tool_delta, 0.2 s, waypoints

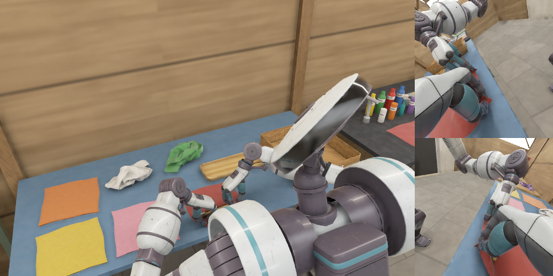R 78 1046 1057, 8 98 -20, -92 -1 -38, 0, tips 21 49 153, 29 63 154, 4 59 153. L -57 1080 997, 1 100 1, -92 1 -39, 1, tips 23 -54 146, 30 -77 152, 6 -75 151. Base. Camera 1898, -2 55 84, 100 4 0

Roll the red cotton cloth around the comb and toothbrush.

R499498500500500500500t505532485i500478489m502490494 L500503503500500500499t501491496i499517495m500506499 B500500500
